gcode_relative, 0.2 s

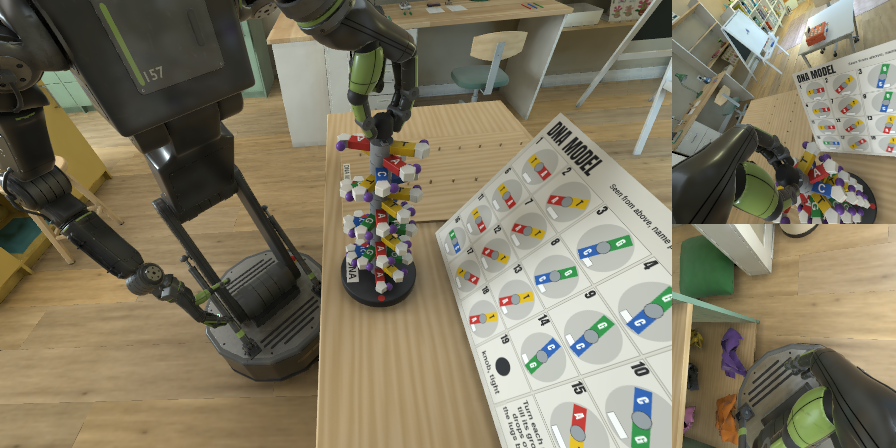R 121 -144 545, 10 87 -48, 43 -47 -77, 96, tips 15 -12 123, 21 106 124, 4 106 125, -13 107 122, -28 104 102. L 491 76 1122, 0 0 -100, -10 -99 0, 19, tips 16 -31 123, 24 -65 125, 6 -66 125, -9 -40 60, -21 -39 54. Base. Camera 713 -195 1307, -54 45 -71, 69 71 -8

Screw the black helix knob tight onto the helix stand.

T1 G91 G1 X-0.4 Y0.1 Z0.1
T2 G91 G1 X-0.8 Y0.1 Z0.1 A0.2 B-0.4 C-20.5 S5.0
T2 M100 (thumb) -0.2 2.6 1.4
T2 M100 (index) -0.5 -1.2 0.6
T2 M100 (middle) 0.1 -1.3 0.8
T2 M100 (little) -0.3 -1.1 -2.0
